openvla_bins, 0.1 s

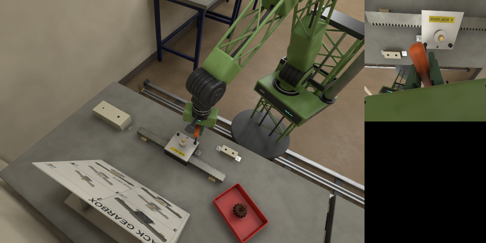R 57 45 754, -4 60 80, -97 -22 12, 17. Base. Camera 763, 4 -59 -81

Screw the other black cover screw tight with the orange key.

128 127 127 129 116 112 0 128 128 128
